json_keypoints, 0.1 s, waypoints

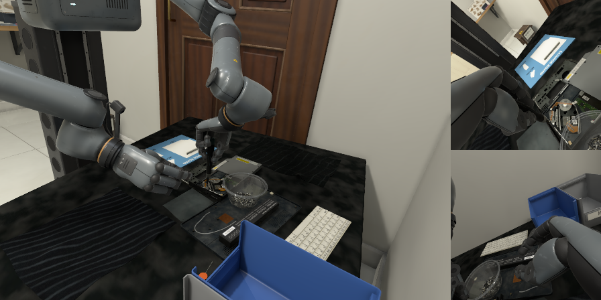R 518 -95 642, 30 81 -49, 94 -35 0, 8, tips 17 29 123, 25 64 125, 6 44 75, -13 40 67. L 488 49 624, -9 -6 -99, 97 -21 -8, 7, tips 17 -34 123, 24 -57 124, 6 -59 124, -14 -43 56. Base. Camera 883 -468 960, -50 74 -44, 81 59 7
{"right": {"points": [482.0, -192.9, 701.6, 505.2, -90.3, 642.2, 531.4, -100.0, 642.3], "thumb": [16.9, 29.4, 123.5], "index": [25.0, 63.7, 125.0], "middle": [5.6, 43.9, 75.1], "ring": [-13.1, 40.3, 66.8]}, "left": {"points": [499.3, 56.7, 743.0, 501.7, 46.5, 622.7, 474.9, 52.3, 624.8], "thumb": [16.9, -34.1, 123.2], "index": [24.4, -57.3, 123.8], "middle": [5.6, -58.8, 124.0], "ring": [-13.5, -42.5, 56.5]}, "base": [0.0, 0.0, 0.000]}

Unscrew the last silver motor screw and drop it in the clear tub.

{"right": {"points": [481.7, -191.8, 701.2, 504.9, -89.2, 641.8, 531.1, -98.9, 641.9], "thumb": [16.4, 29.3, 123.5], "index": [24.7, 63.2, 124.8], "middle": [5.6, 43.9, 75.2], "ring": [-13.2, 40.4, 66.3]}, "left": {"points": [499.3, 52.0, 741.9, 496.7, 43.1, 621.8, 480.0, 54.1, 623.0], "thumb": [21.8, -69.2, 106.1], "index": [23.0, -39.0, 115.2], "middle": [5.6, -39.0, 112.2], "ring": [-13.4, -42.4, 56.6]}, "base": [0.0, 0.5, 0.000]}
